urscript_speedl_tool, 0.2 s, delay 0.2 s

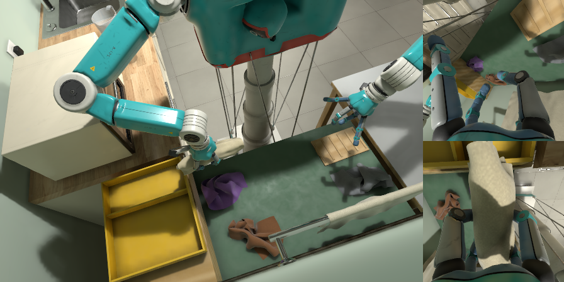R -121 768 339, 1 100 0, 51 0 86, 40, tips 0 -31 123, 23 0 122, 0 23 122, -23 0 123. L 321 767 446, -55 82 -16, 77 57 29, 22, tips 0 18 123, 92 0 112, 0 -17 123, -90 0 114. Base. Camera 1773, -12 88 46, 99 14 0

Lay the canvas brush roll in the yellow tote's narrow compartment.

speedl(in_tool([0.096, -0.097, -0.002, 0.00, 0.00, -0.05]), a=5) # right
rq_move(175) # right
set_thumb([0.000, 0.000, 0.000]) # right
set_index([0.000, 0.000, 0.000]) # right
set_middle([0.000, 0.000, 0.000]) # right
set_ring([0.000, 0.000, 0.000]) # right
speedl(in_tool([0.000, 0.000, 0.000, 0.00, 0.00, 0.00]), a=5) # left
rq_move(210) # left
set_thumb([0.000, 0.000, 0.000]) # left
set_index([0.000, 0.000, 0.000]) # left
set_middle([0.000, 0.000, 0.000]) # left
set_ring([0.000, 0.000, 0.000]) # left
set_base([0.000, 0.000, 0.00])
